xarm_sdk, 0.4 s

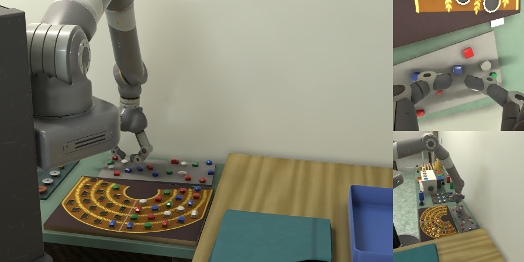R 523 384 55, -3 5 -100, -32 94 6, 18, tips 0 -22 158, 30 125 157, 0 19 160, -30 125 157. Base. Camera -590 -1088 892, 64 67 -37, 73 -68 2
arm.set_servo_cartesian([523.3, 384.4, 55.3, 176.8, -0.6, -161.0])
arm.set_gripper_position(99)
arm.move_thumb(0.0, -21.7, 158.3)
arm.move_index(30.3, 124.5, 157.1)
arm.move_middle(0.0, 19.4, 160.0)
arm.move_ring(-30.3, 124.7, 156.8)
base.move(0.0, 0.0, 0.0)

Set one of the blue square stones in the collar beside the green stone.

arm.set_servo_cartesian([527.0, 388.2, 54.1, 176.9, -0.1, -161.0])
arm.set_gripper_position(100)
arm.move_thumb(0.0, -21.4, 157.9)
arm.move_middle(0.0, 18.8, 159.9)
arm.move_ring(-30.3, 124.2, 157.3)
base.move(-0.1, 0.0, 0.0)
